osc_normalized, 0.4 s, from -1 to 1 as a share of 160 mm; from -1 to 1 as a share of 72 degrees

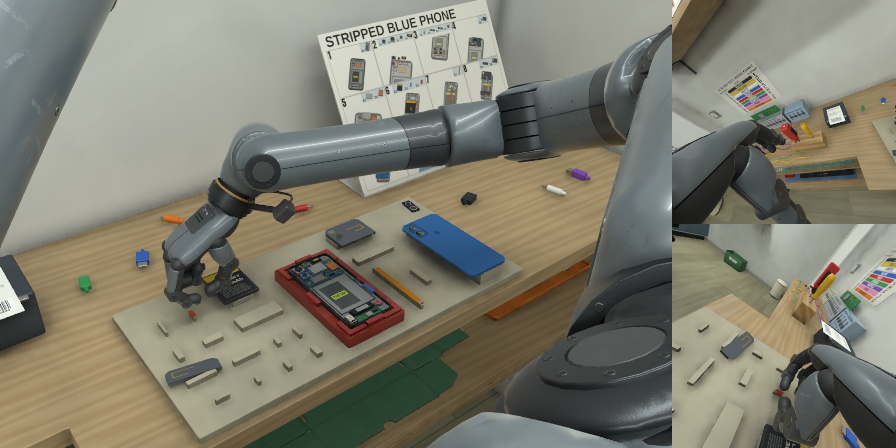R 619 -191 45, 0 -1 -100, 60 80 -1, 0, tips 17 34 108, 25 58 109, 6 44 74, -13 40 67. L 517 194 446, 0 0 -100, -100 0 0, 96, tips 17 13 122, 29 -106 123, 6 -107 125, -18 -107 121. Base. Camera 125 413 662, 36 -76 -55, -90 -43 1

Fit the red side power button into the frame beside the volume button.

[0.080, 0.054, -0.086, 0.000, 0.000, 0.000, 1.00, 0.000, 0.000, 0.000, 0.000, 0.000, 0.000, 0.000, 0.000, 0.000, 0.000, 0.000, 0.000, 0.000, 0.000, 0.000, 0.000, 0.000, 0.000, -1.00, 0.000, 0.000, 0.000, 0.000, 0.000, 0.000, 0.000, 0.000, 0.000, 0.000, 0.000, 0.000, 0.000, 0.000, 0.000]
